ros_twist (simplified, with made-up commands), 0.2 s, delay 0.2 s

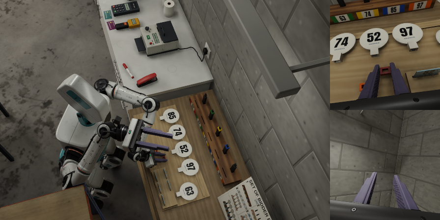R 534 -182 832, 98 0 17, 0 -100 0, 44. L 485 47 40, 59 39 -71, 54 -84 0, 27. Base. Camera 621 -706 2058, -10 47 -88, 96 27 4

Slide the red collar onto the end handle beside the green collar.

right_twist: {linear: {x: 0.000, y: 0.000, z: 0.000}, angular: {x: 0.00, y: 0.00, z: 0.00}}
right_gripper: {position: 0.044}
left_twist: {linear: {x: 0.073, y: 0.259, z: 0.080}, angular: {x: 0.00, y: 0.00, z: 0.00}}
left_gripper: {position: 0.018}
cmd_vel: {linear: {x: 0.000, y: 0.000}, angular: {z: 0.00}}
